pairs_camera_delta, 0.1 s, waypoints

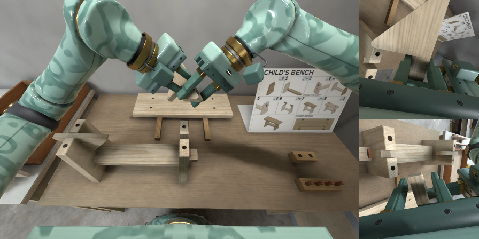R 24 -54 337, -67 59 45, -69 -27 -67, 44. L 21 -87 346, 68 28 68, 68 -58 -45, 28. Base. Head 0 52. Camera 1328, 0 -61 -79

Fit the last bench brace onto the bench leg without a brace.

R: position x=+0 y=-2 z=+0 grip=-40 | L: position x=-1 y=+0 z=+0 grip=-10 | base forward=+0 left=+0 turn_left=+0.0 | head pan=+0.7 tilt=+0.0
